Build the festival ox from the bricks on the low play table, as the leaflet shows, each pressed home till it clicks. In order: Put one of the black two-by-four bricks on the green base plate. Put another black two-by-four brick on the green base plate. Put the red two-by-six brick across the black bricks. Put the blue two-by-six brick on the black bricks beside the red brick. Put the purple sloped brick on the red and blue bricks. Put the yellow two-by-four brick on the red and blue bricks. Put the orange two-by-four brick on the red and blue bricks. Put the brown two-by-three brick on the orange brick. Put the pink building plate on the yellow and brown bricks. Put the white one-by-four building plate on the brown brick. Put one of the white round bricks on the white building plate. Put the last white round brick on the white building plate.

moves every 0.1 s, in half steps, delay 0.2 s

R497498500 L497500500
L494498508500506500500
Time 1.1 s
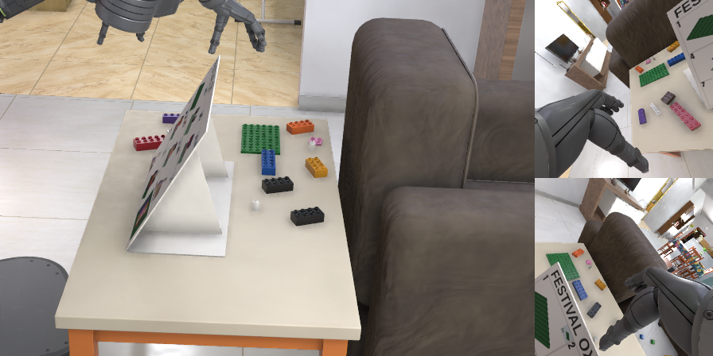C527 R489646689500600500590500543081t513490603i518589604m503590605r489590602l476588586e446598606 L420667757500600500410500457081t513510603i518411604m503410605r489410602l476412586e330649735

L490494518500514500500
L484490536500528500500e477496587
L478486552500544500500e463482646
L471480570500558500500e449456701
L466476586498570499500e440420733
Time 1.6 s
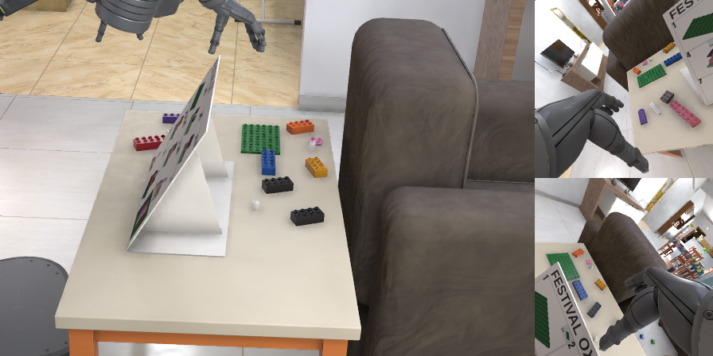C527 R489646689500600500590500543081t513490603i518589604m503590605r489590602l476588586e446598606 L419666760500600500406500466081t513510603i518411604m503410605r489410602l476412586e328649739

L459472593497578500500e438382736
L457470599497582500500e446366704
L456468601499582502500e462368660
L459466601497582500500e476382620
L460464602498582499500e493400590
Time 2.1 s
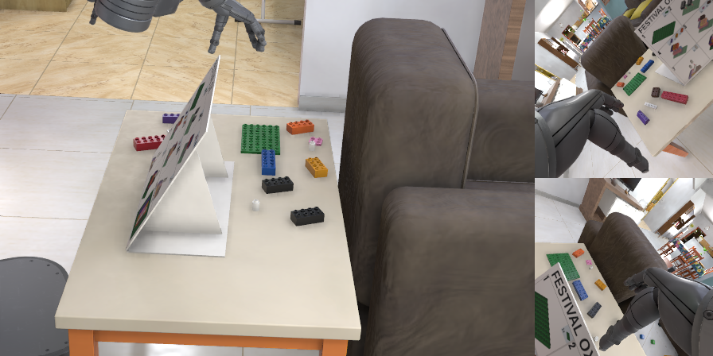C527 R488646689500600500590500543081t513490603i518589604m503590605r489590602l476588586e446598606 L412662777499600501401499516081t513510603i518411604m503410605r489410602l476412586e317635781

L461466600498582499500e505406579
L465468593497576497500e514408571
L468470583497568497500e520412563
L474474566498556499500e523430547
L478480549501542498500e520452532
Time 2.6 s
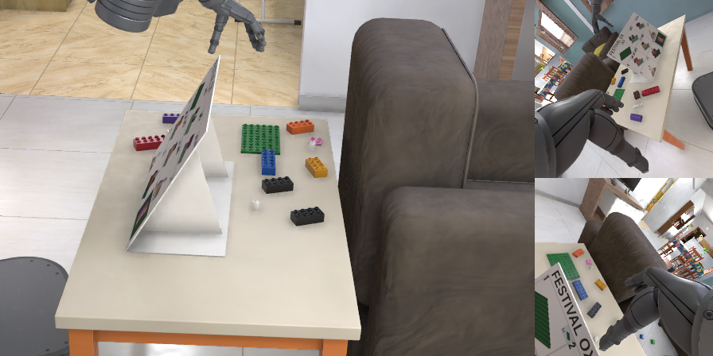C527 R488646689500600500590500543081t513490603i518589604m503590605r489590602l476588586e446598605 L404657796499600500424500565081t513510603i518411604m503410605r489410602l476412586e315614801

L485488531500528500500e514474517
hold
L495496506500506500500
hold
hold
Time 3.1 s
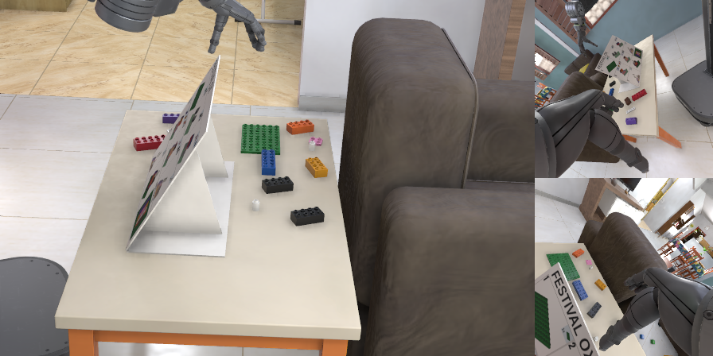C527 R488645689500600500590500543081t513490603i518589604m503590605r489590602l476588586e446598605 L401654804500600500442500582081t513510603i518411604m503410605r489410602l476412586e319604807

hold
hold
hold
L497498497
hold
L497498497
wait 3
B501500495
B504500488
B506500480
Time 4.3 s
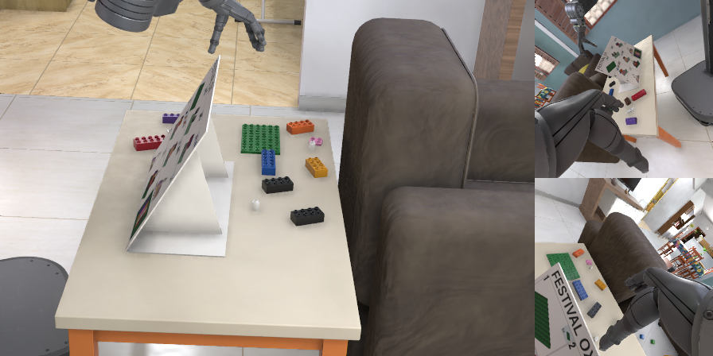C527 R488646689500600500590500543081t513490603i518589604m503590605r489590602l476588586e446598605 L401653805500600500442500582081t513510603i518411604m503410605r489410602l476412586e319603808

B508499473
B510499465
B513499458
B515499451
B517498445
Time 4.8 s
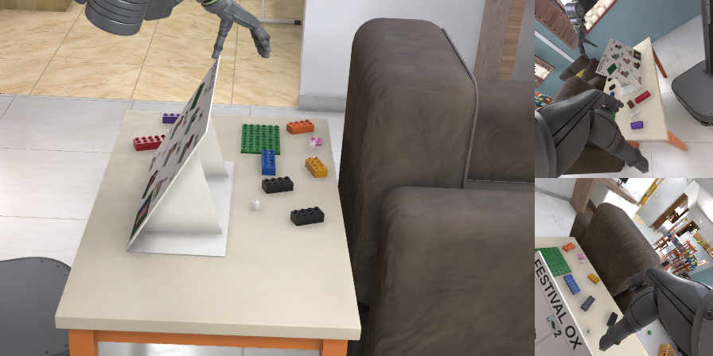C527 R492645678500600500594500535081t513490603i518589604m503590605r489590602l476588586e443598599 L414654801500600500449500586081t513510603i518411604m503410605r489410602l476412586e333603811

B518498439
B519498434
B521497429
B522497426
B523497423
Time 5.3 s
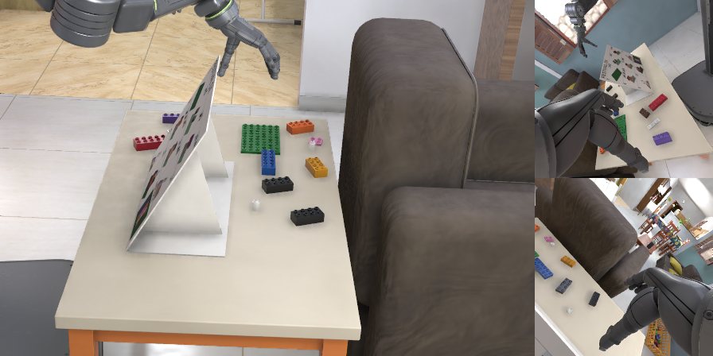C527 R496646650500600500599500514081t513490603i518589604m503590605r489590602l476588586e431598583 L447654786500600500469500595081t513510603i518411604m503410605r489410602l476412586e369603814

B524497420
B524497418
B524497418
B524497418
L496498499 B524497418
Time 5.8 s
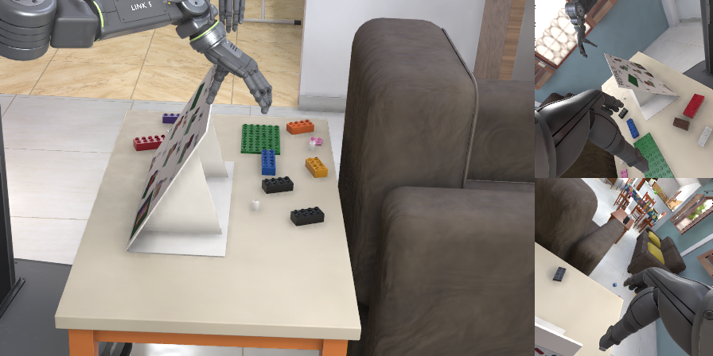C527 R491646610500600500599500484081t513490603i518589604m503590605r489590602l476588586e409598565 L485654755500600500499500600081t513510603i518411604m503410605r489410602l476412586e418603804

B524497419
B524497422
B523497425
B521497428
B519498432
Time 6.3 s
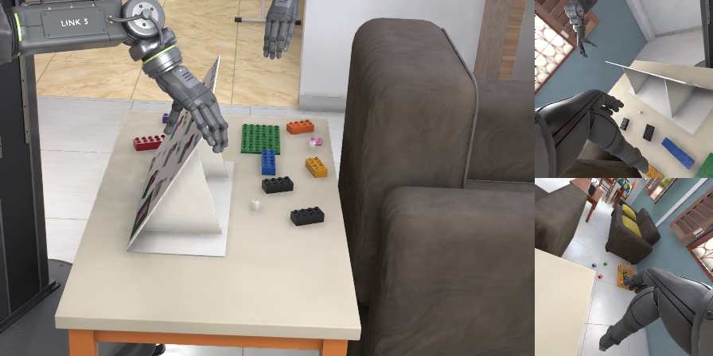C527 R474646573500600500589500455081t513490603i518589604m503590605r489590602l476588586e383598555 L512654713500600500529500596081t513510603i518411604m503410605r489410602l476412586e464603780

B518498438
B517498444
B515499450
B513499456
B511499462
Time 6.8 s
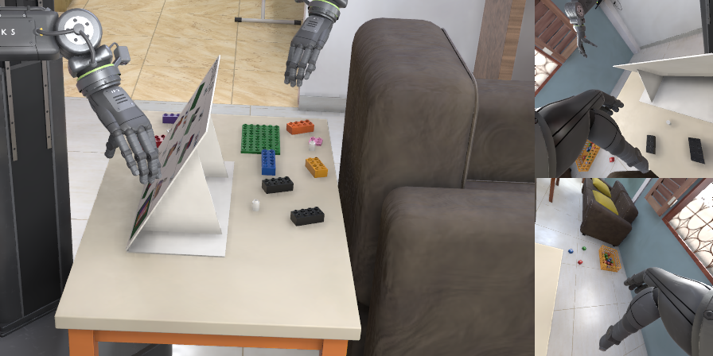C527 R453645548500600500575500434081t513490603i518589604m503590605r489590602l476588586e359598553 L524653674500600500552500585081t513510603i518411604m503410605r489410602l476412586e494603751

B509499470
B507500478
B504500486
B502500493
hold
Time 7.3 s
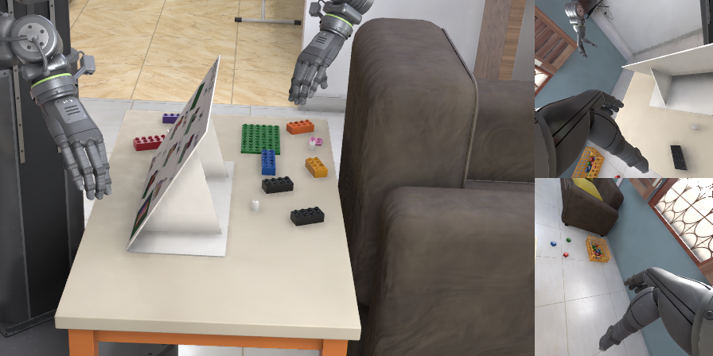C527 R439646536500600500566500425081t513490603i518589604m503590605r489590602l476588586e347598554 L526653652500600500563500578081t513510603i518411604m503410605r489410602l476412586e507603732

hold
hold
hold
R499502502 L499502502
R499512502e501514498 L499512502e501514498
R499528502e501530498 L499528502e501532498
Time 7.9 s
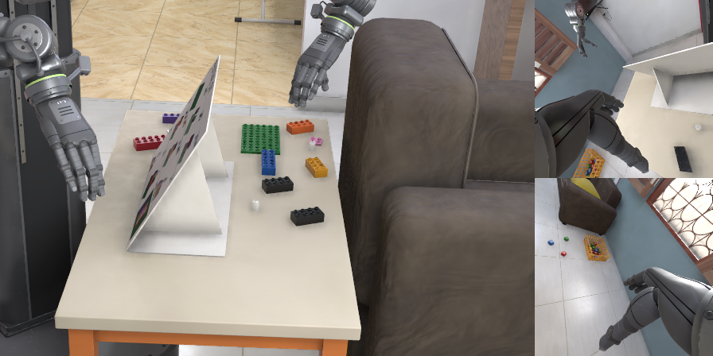C527 R438646536500600500565500424081t513490603i518589604m503590605r489590602l476588586e346598554 L527654650500600500564500577081t513510603i518411604m503410605r489410602l476412586e508603731

R497546500e500548500 L497546500e500550497
R497562500e502558501 L497560500e498560496
R497568500e502562501 L497566500e498564496
R499564502e502562501 L499564502e500562497
R499560502e502560501 L499560502e500562497
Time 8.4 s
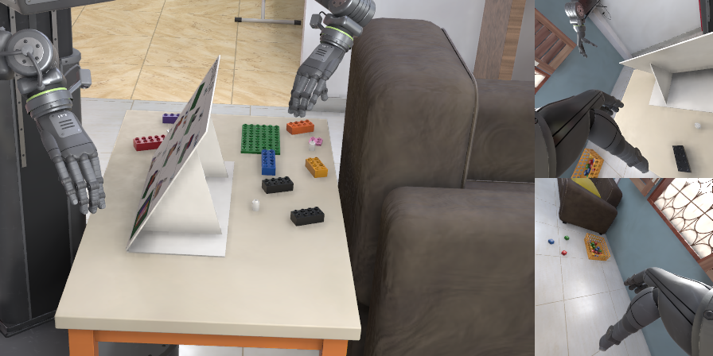C527 R438652536500600500565500424081t513490603i518589604m503590605r489590602l476588586e346604554 L527660650500600500564500577081t513510603i518411604m503410605r489410602l476412586e508609730

R499554502e503556500 L499556502e500558497
R497552500e501554498 L497552500e501556498
R497540500e501552498 L497540500e503550500
R497526500 L497524500e503534500
hold
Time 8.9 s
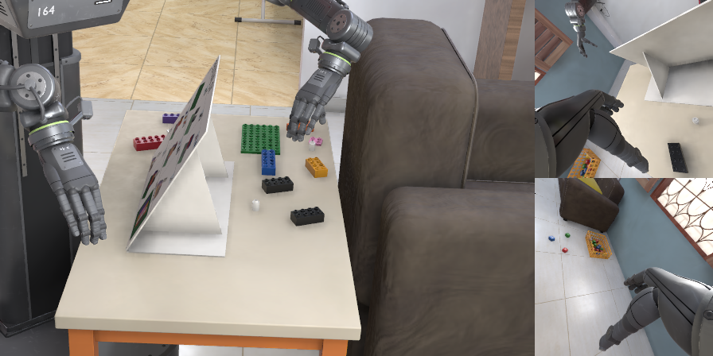C527 R438664536500600500565500424081t513490603i518589604m503590605r489590602l476588586e346616555 L527672650500600500564500577081t513510603i518411604m503410605r489410602l476412586e508621730

R499502502
R499500502
hold
L499500502
hold
L499502502
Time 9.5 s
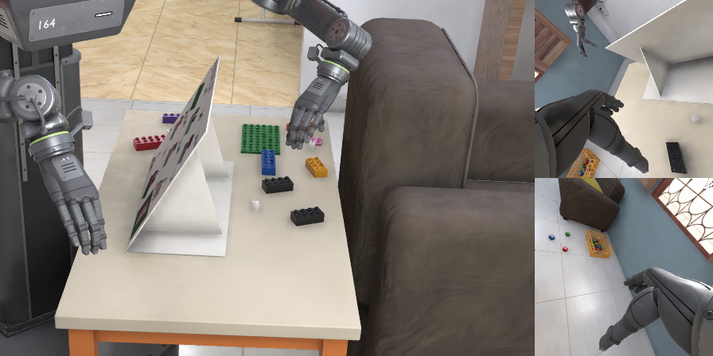C527 R438667536500600500565500424081t513490603i518589604m503590605r489590602l476588586e346620554 L526675650500600500564500577081t513510603i518411604m503410605r489410602l476412586e508625731

L499512504500506500500e504500495
L502528507500512500500e508500491
L504548511500518500500e511500483
L507564514500524500500e512504476
L507586516500530500500e512514466
L510606519500536500500e514522455
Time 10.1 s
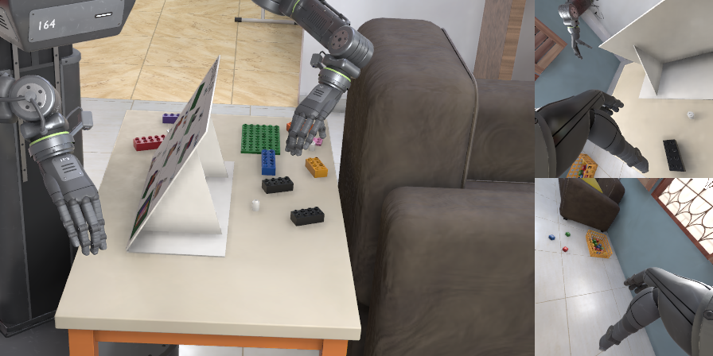C527 R438667536500600500565500424081t513490603i518589604m503590605r489590602l476588586e346620554 L527681651499600500569500573081t513510603i518411604m503410605r489410602l476412586e509625729

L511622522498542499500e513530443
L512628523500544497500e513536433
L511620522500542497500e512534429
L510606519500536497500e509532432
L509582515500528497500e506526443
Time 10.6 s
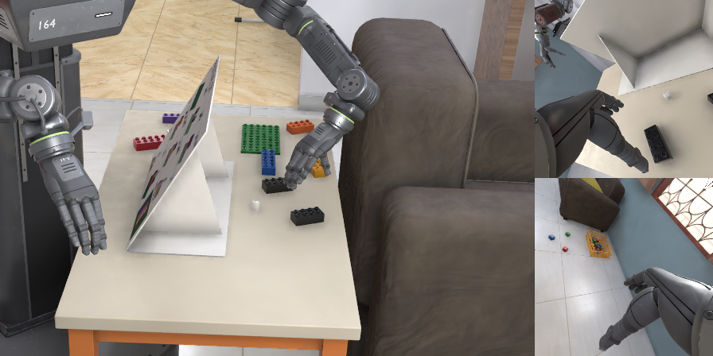C527 R438668536500600500565500424081t513490603i518589604m503590605r489590602l476588586e346620554 L529703655499600500585501553081t513510603i518411604m503410605r489410602l476412586e511629721

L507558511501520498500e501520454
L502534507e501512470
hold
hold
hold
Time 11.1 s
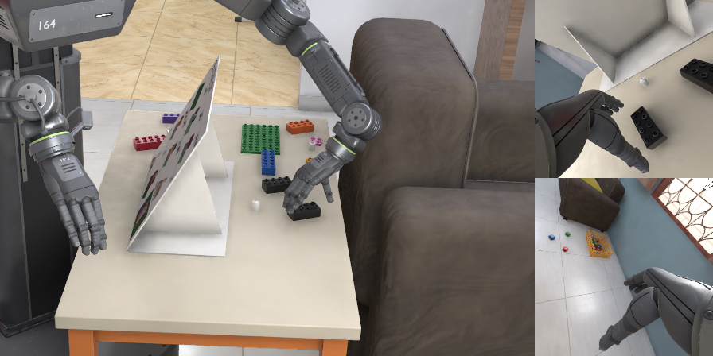C527 R438667536500600500565500424081t513490603i518589604m503590605r489590602l476588586e346620554 L531717657499600500593501538081t513510603i518411604m503410605r489410602l476412586e512634710

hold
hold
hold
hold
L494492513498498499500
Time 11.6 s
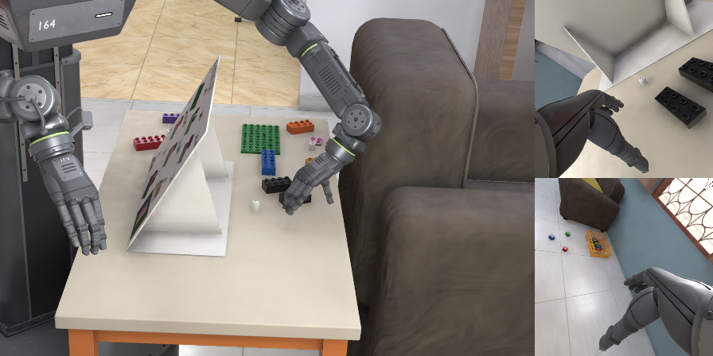C527 R438668536500600500565500424081t513490603i518589604m503590605r489590602l476588586e346620554 L531718657500600500593500538081t513510603i518411604m503410605r489410602l476412586e512634709

L490488528
L485486550500494500500
L481490564500494500500
L475496578500492500500
L473502584500492500500
L476508573500492500500
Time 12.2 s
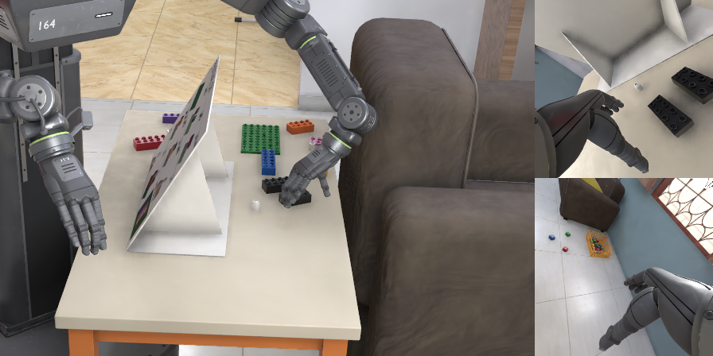C527 R438668536500600500565500424081t513490603i518589604m503590605r489590602l476588586e346620554 L529716663500600500592500540081t513510603i518411604m503410605r489410602l476412586e512631716

L480510556500494500500
L488508534500496500500
hold
hold
hold
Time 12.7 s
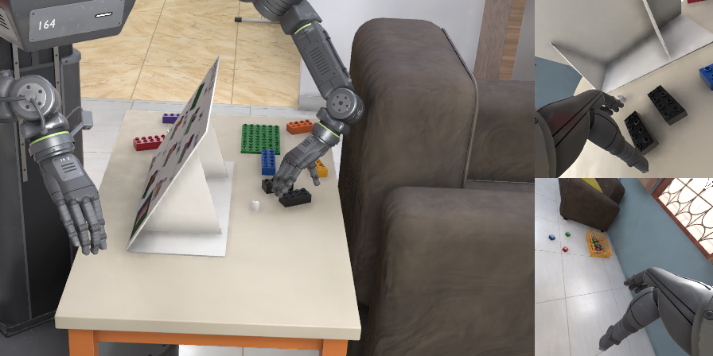C527 R438667536500600500565500424081t513490603i518589604m503590605r489590602l476588586e346620554 L525717676500600500590500544081t513510603i518411604m503410605r489410602l476412586e510626726

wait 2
Lr500501500
Li501500500m501500500r500517501l501507503
Li502500500r501544490l503531505
Lm502500500r502552464l506551488
Lr502535457l505544464
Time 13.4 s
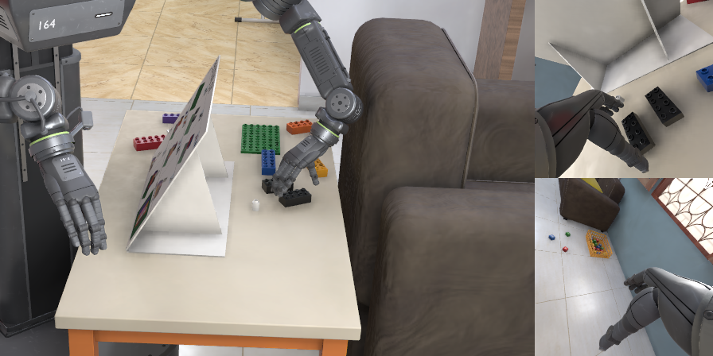C527 R438668536500600500565500424081t513490603i518589604m503590605r489590602l476588586e346620554 L525718677500600500590500545081t513510603i518411604m504410605r490415603l477414587e510626727

Ll504521461
Ll500502478
Ll500499493
L498502499t500498501i500505501m500503500r500499496l500500498
L498518499t500492501i500511501m500508500
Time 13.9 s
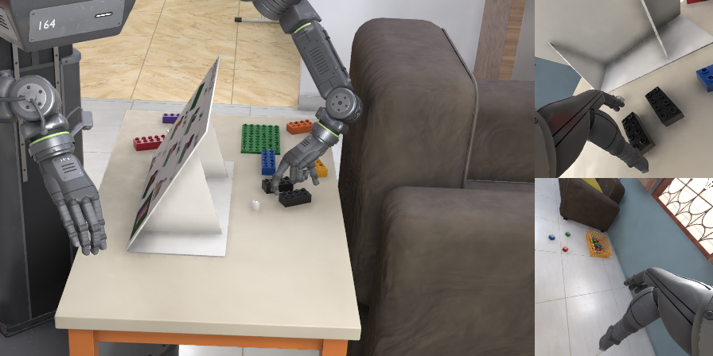C527 R438668536500600500565500424081t513490603i518589604m503590605r489590602l476588586e346620554 L525718677500600500590500545081t513511603i520411604m506410605r492467560l482468552e510626727

L498532499500498500500t500489501i500513501m500512500l500500499
L498534499t500491501i500505500m500511500
L500526500t500495500i500504500m500505500
L500516500t500496500m500503500
Lt500492500i500503500m500503500r500500499
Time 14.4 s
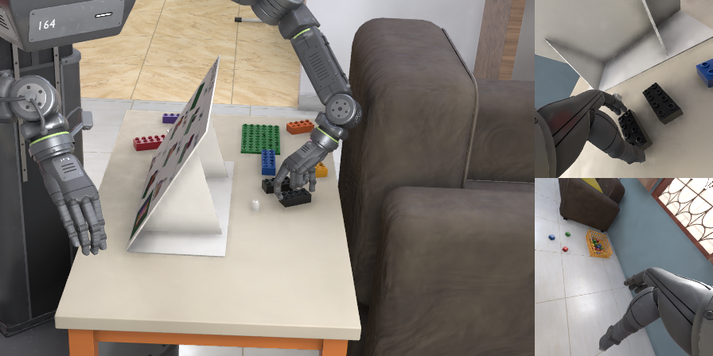C527 R438668536500600500565500424081t513490603i518589604m503590605r489590602l476588586e346620554 L525721677500600500589500545065t513500605i520424606m505422605r492466556l482467550e509629725

Lt500482500i500508500m500508499r500500497l500500498
L497500500t501477499i499511500m500511499l501500498
Lt501481499i499509500m500509499l501500498
Lt501483499i500510500r500500498l501500498
Lt500487499i500508500m500507499r500500498
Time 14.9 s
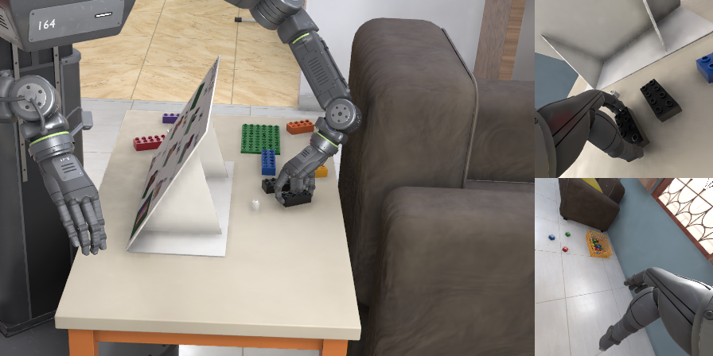C527 R438668536500600500565500424081t513490603i518589604m503590605r489590602l476588586e346620554 L525723677500600500589500545059t513496605i520425605m506425605r492466553l482467548e509631724

Lt500488500i500506500r500500498l500500498e496510499
Lt500490500m500505500r500500498l500500498e486520504
Lt500492500i500504500m499504500r500500498e479530506
Lt500493500i500503500m499503500r500499498l500499499e471538507
Lt500494500e466542506
Lt500495500i500502500m500502500e465544505
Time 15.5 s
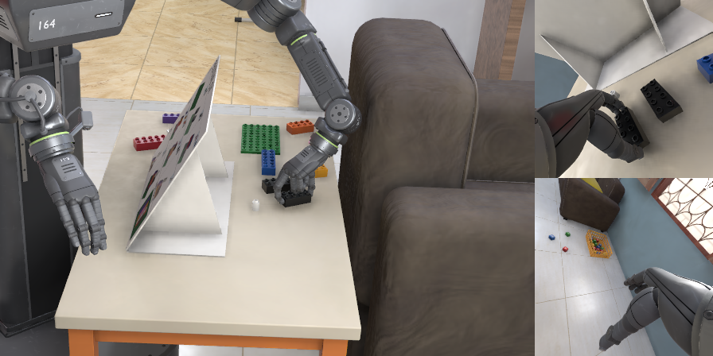C527 R438668536500600500565500424081t513490603i518589604m503590605r489590602l476588586e346620554 L525723676500600500589500545060t513497604i520425605m506425605r492466550l482467545e507633725

L499492504r499499501l500500501e470534509
L498482506500496500500t501496500e479516513
L497472513500488500500r500500502e487492528
L495464525500480500500t501497501m500501500l500500501e490472544
L490462544500466500500t500497501i499501500r500501502l500500502
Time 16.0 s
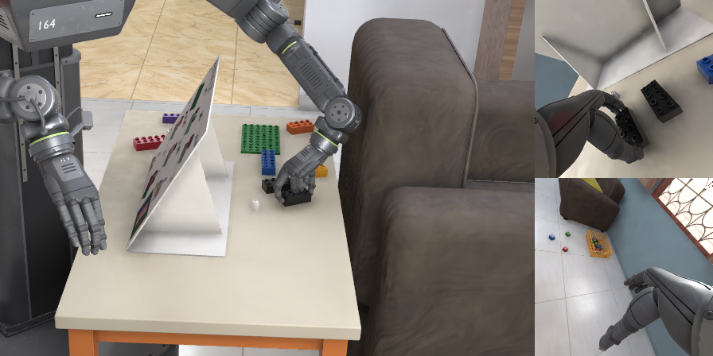C527 R438668536500600500565500424081t513490603i518589604m503590605r489590602l476588586e346620554 L525723677500600500589500546061t513498604i520425605m505425605r491465550l482466545e501639727

L486462561500450500500
L481466577500436500500t500493500i500503500m500502500
L479470589500426500500t500488500i500505501m500505500r500499499l501500499
L478476593500420500500t500485500i500507501m500507500r500500498l501499498
L477482597500416500500t500488500r500500498e429442584
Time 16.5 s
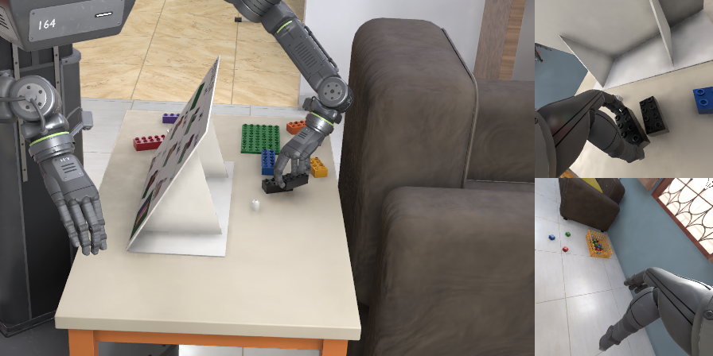C527 R438668536500600500565500424081t513490603i518589604m503590605r489590602l476588586e346620554 L523716686500600500575500567061t513498605i519425605m505425605r492466552l482466547e498630740

L477486600502414501500i500507500m500506499r500500498l500500498e391478582
L478490606502414501500r500500498l500500498e358508575
L479492610501412498500r500499498e337526563
L478496612501412498500t500489500i499505500e329538544
L477498610501412498500t500490500m500505500r500499499l500499499e329546522
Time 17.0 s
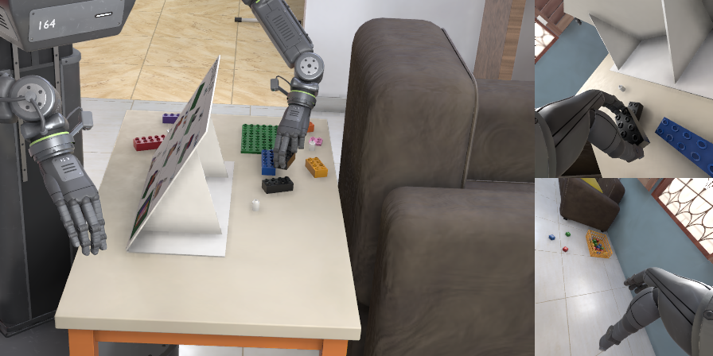C527 R438668536500600500565500424081t513490603i518589604m503590605r489590602l476588586e346620554 L519712704500600500527501596059t513497605i520426606m505425605r492466549l482466544e482620757

L475502609502412501500m500504500r500499499e333552502
L472506606502412501500e341556483
L473508605502412501500t500491500e353560465
L472510604500412500500i500504500e366564449
L470512602500412500500e380568435
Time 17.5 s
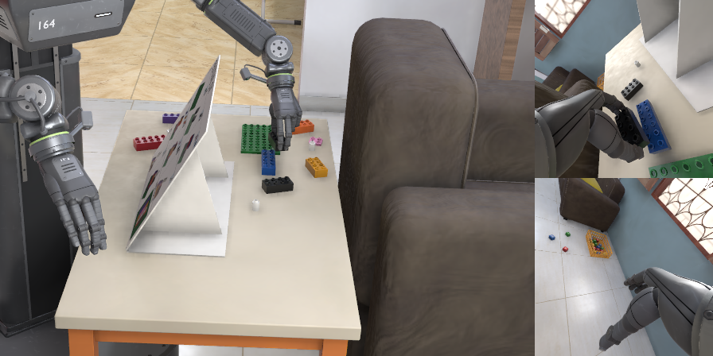C527 R438668536500600500565500424081t513490603i518589604m503590605r489590602l476588586e346620554 L516711725500600500468500595060t513497605i519425606m505425605r492464547l482465543e450628761

L470516602500414500500e399566430
L470518600502414501500t500492500e420550440
L470522600502412501500m500504499
L471524598500414503500t500493500r500500501l500501501
L473524592500420500500i500503500m500503500
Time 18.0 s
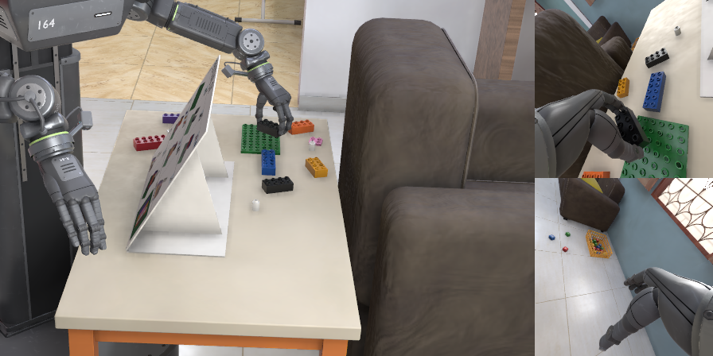C527 R438668536500600500565500424081t513490603i518589604m503590605r489590602l476588586e346620554 L511713746501600500420501561060t513497604i520425605m505425605r492464547l482465543e427640751

L478524580500428500500t500494500m500502500
L482524563500442500500i500502500r500501501l501500501
L484526544500456500500t500495501r500501502
L488522527500472500500t500496501m500502500l501501502
Lr500500502
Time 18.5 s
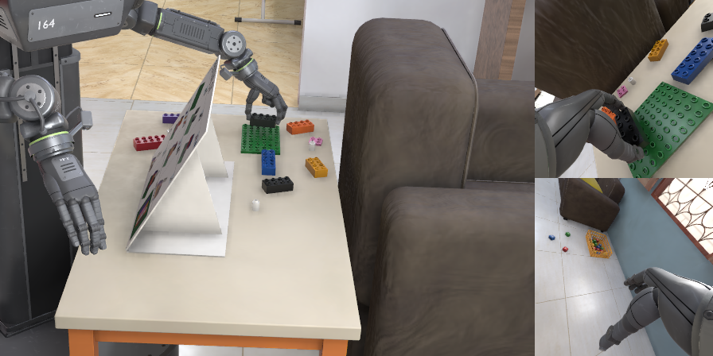C527 R438667536500600500565500424081t513490603i518589604m503590605r489590602l476588586e346620554 L507716764501600500401501512060t513498604i520425605m505425605r492464548l482466544e421643745

Lt500492500i500504500m500503500
Lt501487500i500506500m500506499r500500499l500500499
Lt501484499i499508500m500507499r500500498
Lt501486500i499507500l500500498
Lt500489500i499506500m500505500r499499498l500499498
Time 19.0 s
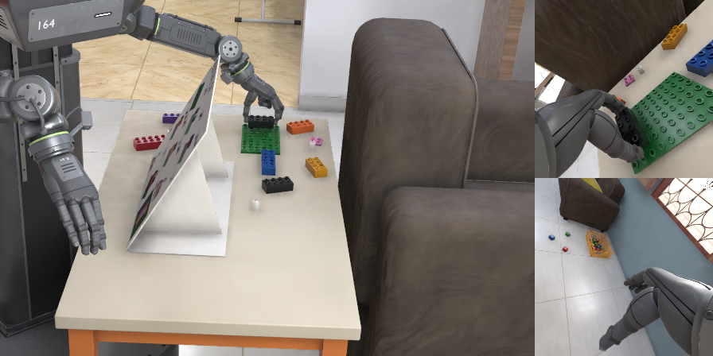C527 R438667536500600500565500424081t513490603i518589604m503590605r489590602l476588586e346620554 L506719767501600500400501500060t513497605i520425605m506425605r492465551l482467546e420645744

Lt500491500i500504500m500504500
Lt500493500
L502502501t500494500i500504500m500504500
Lm500503500r500500501l500500501
Lt500494501i500503501
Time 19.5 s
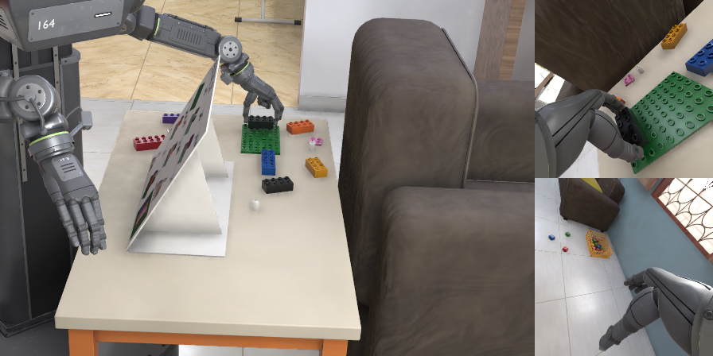C527 R438667536500600500565500424081t513490603i518589604m503590605r489590602l476588586e346620554 L506719767501600500400501500060t513497604i520425605m506425605r491464548l482465543e420645743

Lt500495501i500502501m500502500r500501502l500501502
hold
Lt501490500i500505500m500504500
Lt501484499i499508499m500507499
L500500500t501476498i499512499m500511498r500499499l501499499
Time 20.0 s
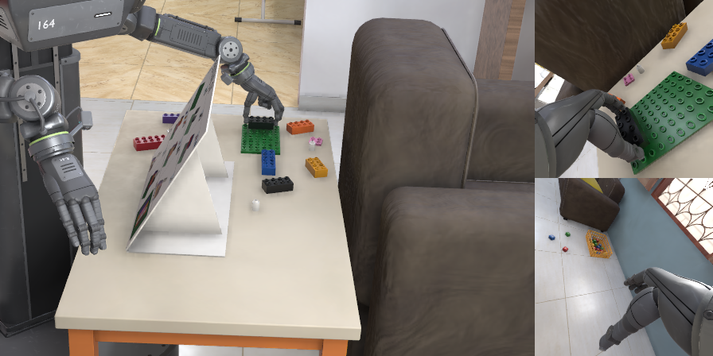C527 R438667536500600500565500424081t513490603i518589604m503590605r489590602l476588586e346620554 L506719767501600500400501500061t513498605i520425606m506425605r491465550l482466545e420645744

L501506498t501479499i499511500r500499498
L501510498t501483499i499508500m499508499l500499498
L501510498t501487500i500506500m499506500r500499498
L501508498t500490500i500505500m500504500
Lt500491500i500504500
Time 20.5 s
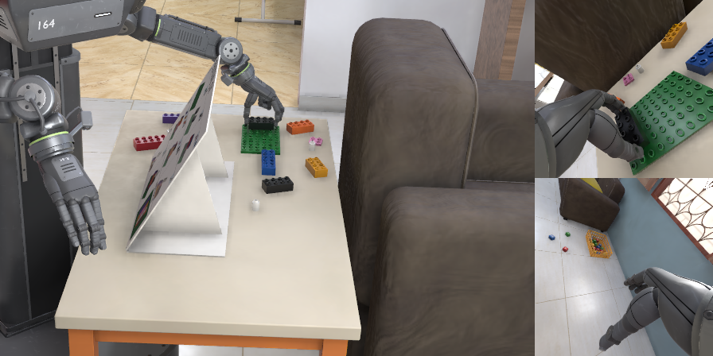C527 R438667536500600500565500424081t513490603i518589604m503590605r489590602l476588586e346620554 L506720767501600500400501500059t513497605i519426605m506426605r491464549l482465544e421646743

Lt500492500
Lt500493500m500504499
Lr500501501
Lt500493500i500503500m500503500l501500501
Lt500494500m500502500r500501501
Lt500495500i500502500r500500501l501501502
L499496502m500502500r500500502
Lt500496500l500501502
L499494502t500497500i500502500m500501500r500501502
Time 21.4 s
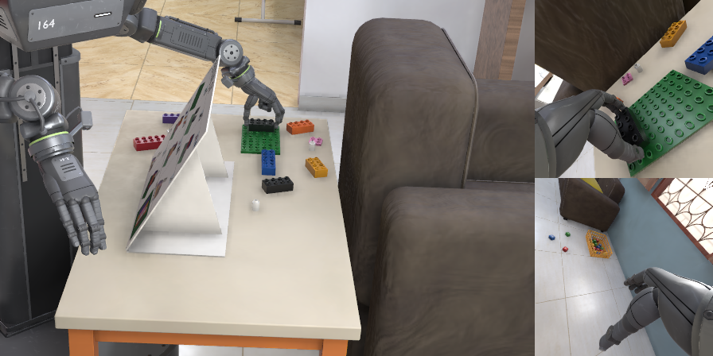C527 R438668536500600500565500424081t513490603i518589604m503590605r489590602l476588586e346620554 L506721767500600500400500500060t513498604i520425605m506425605r492465549l482466544e421646743

L500498500500502500500i500501500r500501502l500500502
L500502500t500497500
L500506500r500500502
Lt500498500l501500501
Lm500501500
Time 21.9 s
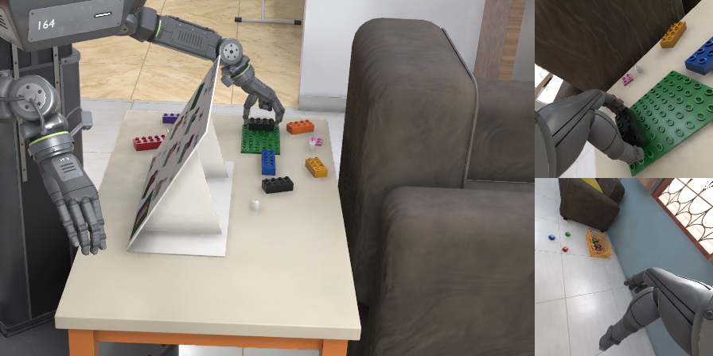C527 R438667536500600500565500424081t513490603i518589604m503590605r489590602l476588586e346620554 L506720767501600500400501501061t513498604i520425605m506425605r492466552l482466547e421646743

Lr500500501l500501501
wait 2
Lt500496501i500502500m500502500l500500501
L500498500t500485501i499507501m500507500l501500500
Lt501473498i499513500m499513498r500500498l501499498
L502500501t502464494i499518499m499517497
L502506501r500500498
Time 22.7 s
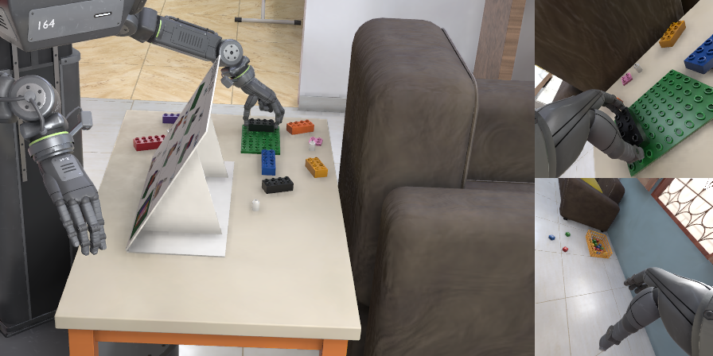C527 R438668536500600500565500424081t513490603i518589604m503590605r489590602l476588586e346620554 L506721767501600500400501501060t513498605i520425605m506425605r492466554l482467549e421646743

L500510500i499518499m500517497r500500498l500500498
L500516500r500500498
L500522500r500500498l500500498
L500528500
L500532500499500502500r500500498l500499498
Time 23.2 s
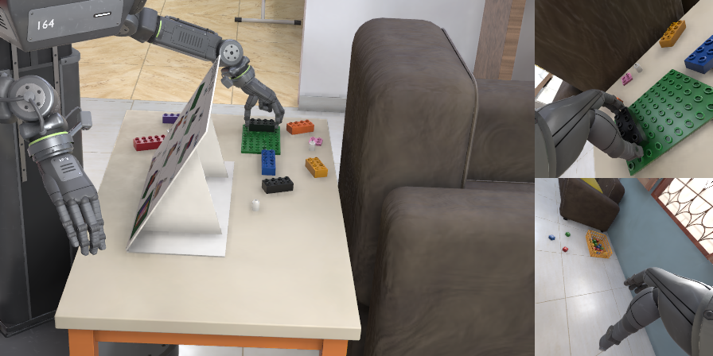C527 R437668535500600500565500424081t513490603i518589604m503590605r489590602l476588586e346620554 L506721767501600500400501501058t513496605i520426605m505426605r492466551l482466546e422646743

hold
hold
Lr500499499l500499499
hold
hold
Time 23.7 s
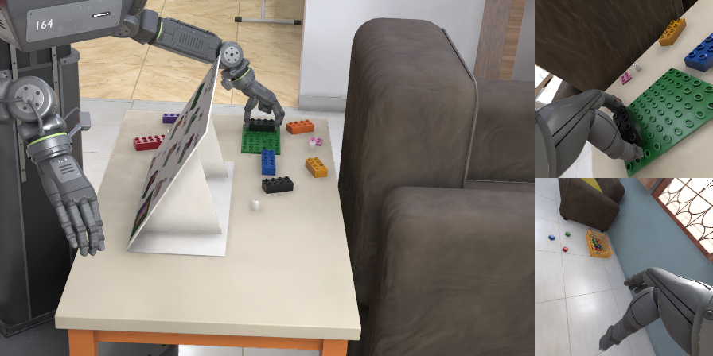C527 R437668535500600500565500424081t513490603i518589604m503590605r489590602l476588586e347620554 L507722767501600500400501501058t513497604i520427605m505427604r492465548l482465543e423647743

L497512500t501482499i500509500m500508499
L497502500t500499500i500500501m500500501r500501500
L497498500t500501500i500499500m500499500
L497494500t500501500i500499500m500499500
L498484499t500501500i500498500m500498500
L500472500502500501500t500502500i500497500m500498500
L500466500t500506500i500493500m500494500r500500503l500501503
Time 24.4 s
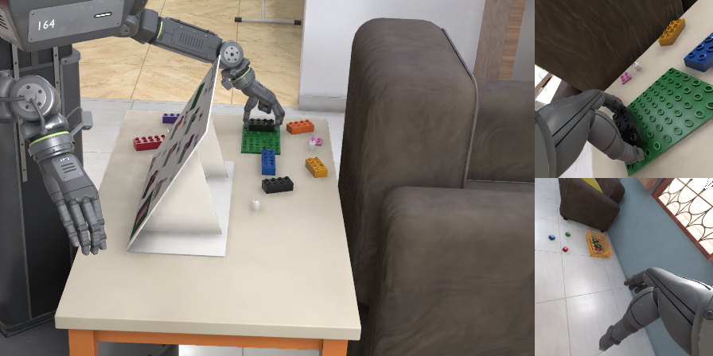C527 R438667536500600500565500424081t513490603i518589604m503590605r489590602l476588586e346620554 L506722767500600500400500501062t512499604i520425606m505425605r492466548l482465543e422646743

L499468502t500505500i500495500m500494500
L498476499t500502500r500500506l501502505
Ll500501503
Ll500500502
Lr500500502l500500501
